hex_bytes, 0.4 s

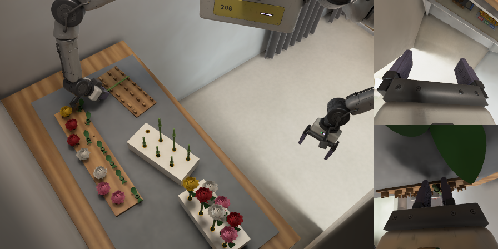R -335 1270 963, 41 82 40, -70 0 72, 24. L 494 1174 655, -21 94 -27, -79 0 61, 94. Base. Camera 2131, 2 84 54, 100 -2 0

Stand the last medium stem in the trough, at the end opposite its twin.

802800805800800800CB0800800800800800800000800800800
